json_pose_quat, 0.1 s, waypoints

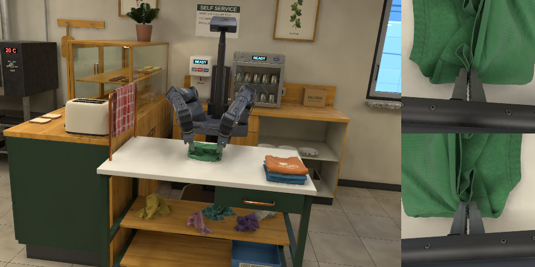R 598 -84 830, -37 20 -91, 93 4 -37, 4. L 590 61 829, -36 -22 -91, -93 -3 38, 3. Base. Camera 2509 166 1452, -96 -11 -27, -13 99 6
{"right": {"position": [0.598, -0.084, 0.830], "rotation": [0.205, -0.690, -0.691, 0.063], "gripper": 0.004}, "left": {"position": [0.590, 0.061, 0.829], "rotation": [0.210, 0.717, -0.663, -0.058], "gripper": 0.003}, "base": [0.000, 0.000, 0.000]}

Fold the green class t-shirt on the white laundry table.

{"right": {"position": [0.608, -0.083, 0.825], "rotation": [0.196, -0.691, -0.694, 0.057], "gripper": 0.003}, "left": {"position": [0.602, 0.063, 0.823], "rotation": [0.202, 0.717, -0.665, -0.049], "gripper": 0.001}}
